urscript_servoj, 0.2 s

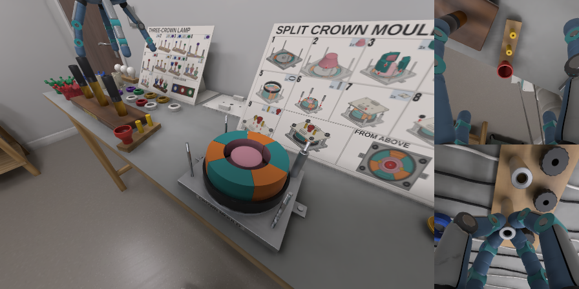R joints 50 121 -113 86 -44 43 3, 107 -745 71, -1 0 -100, -58 81 1, 9, tips 0 -10 122, 11 0 122, 0 12 122, -11 0 122. L joints 105 66 -105 90 -67 75 -4, 504 313 219, 0 -1 -100, 74 -67 0, 126, tips 0 73 123, 73 0 123, 0 -72 124, -73 0 123. Torso joints 495. Base. Head 11 38. Camera 161 17 251, 77 16 -62, 20 -98 0
servoj([0.8809, 2.1156, -1.9733, 1.5030, -0.7627, 0.7455, 0.0442]) # right
rq_move(237) # right
set_thumb([0.000, -0.010, 0.122]) # right
set_index([0.011, 0.000, 0.122]) # right
set_middle([0.000, 0.012, 0.122]) # right
set_ring([-0.011, 0.000, 0.122]) # right
servoj([1.8325, 1.1482, -1.8356, 1.5730, -1.1619, 1.3047, -0.0750]) # left
rq_move(0) # left
set_thumb([0.000, 0.073, 0.123]) # left
set_index([0.073, 0.000, 0.123]) # left
set_middle([0.000, -0.072, 0.124]) # left
set_ring([-0.073, 0.000, 0.123]) # left
set_torso([0.495])
set_base([0.000, 0.000, 0.0000])
set_head([0.1996, 0.6674])

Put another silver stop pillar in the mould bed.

rq_move(255) # right
set_thumb([0.000, 0.010, 0.108]) # right
set_index([-0.017, 0.000, 0.101]) # right
set_middle([0.000, -0.016, 0.102]) # right
set_ring([0.017, 0.000, 0.101]) # right
set_index([0.072, 0.000, 0.123]) # left
set_middle([0.000, -0.073, 0.123]) # left
set_base([0.000, 0.000, 0.0001])
